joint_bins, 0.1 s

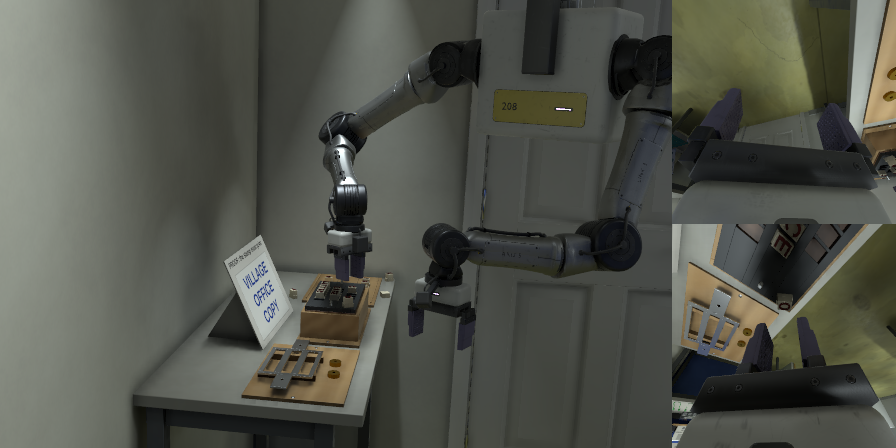R joints -6 62 -37 119 44 -70 148, 275 -347 159, 1 5 -100, -97 23 0, 33. L joints 21 -1 -42 80 14 -96 41, 449 -2 138, 0 0 -100, 0 -100 0, 94. Torso joints 597. Base. Camera 1644 666 612, -78 -60 -19, -62 79 3

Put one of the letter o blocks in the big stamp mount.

128 123 130 126 125 123 141 89 128 128 128 128 128 128 128 255 128 128 128 128
